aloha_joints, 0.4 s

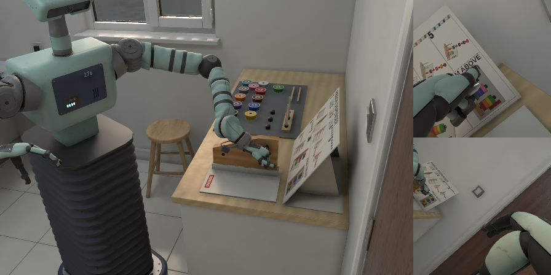R joints 9 137 -30 127 -113 -39 -121, 397 -303 339, 35 36 -87, 61 61 50, 81, tips 13 -10 103, 18 89 104, 3 90 105. L joints 61 61 -78 88 36 -61 123, 609 328 83, 30 -4 -95, -85 -47 -25, 0, tips 45 -84 65, 19 -39 47, 4 -37 45. Torso joints 290. Base. Camera 1241 -581 875, -61 61 -51, 73 68 -5
[1.057, 1.071, -1.365, 1.543, 0.622, -1.061, 2.138, 0.00, 0.045, -0.084, 0.065, 0.019, -0.039, 0.047, 0.004, -0.037, 0.045, 0.156, 2.396, -0.519, 2.214, -1.975, -0.678, -2.111, 1.00, 0.013, -0.010, 0.103, 0.018, 0.089, 0.104, 0.003, 0.090, 0.105, 0.290, 0.000, 0.000, 0.000]

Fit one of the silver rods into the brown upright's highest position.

[1.045, 1.106, -1.361, 1.569, 0.616, -1.040, 2.132, 0.00, 0.046, -0.084, 0.065, 0.019, -0.041, 0.046, 0.005, -0.039, 0.044, 0.156, 2.396, -0.518, 2.214, -1.975, -0.677, -2.112, 1.00, 0.013, -0.010, 0.103, 0.018, 0.089, 0.104, 0.003, 0.090, 0.105, 0.290, 0.000, 0.000, 0.000]
